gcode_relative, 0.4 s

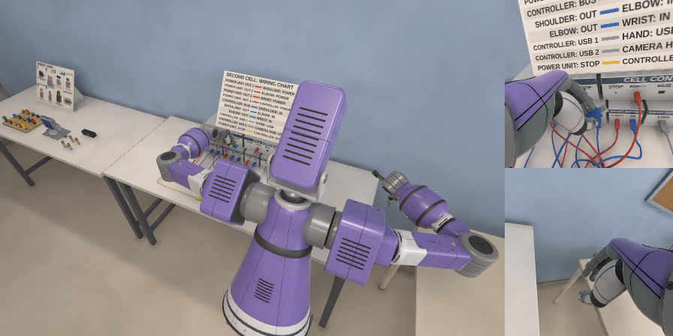R 467 -307 192, 7 6 -100, 78 -62 2, 25, tips 15 27 124, 24 67 125, 7 66 125, -10 41 66. L 536 480 165, 17 -34 -93, -91 -41 -2, 10, tips 15 -35 124, 23 -60 125, 7 -59 125, -10 -43 56. Base. Camera -442 -145 1113, 64 34 -69, 44 -90 -3

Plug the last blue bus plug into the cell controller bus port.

T1 G91 G1 X0.0 Y0.0 Z0.0 A0.0 B0.0 C0.0 S25.7
T2 G91 G1 X8.7 Y-30.8 Z5.9 A2.8 B1.7 C15.4 S0.0
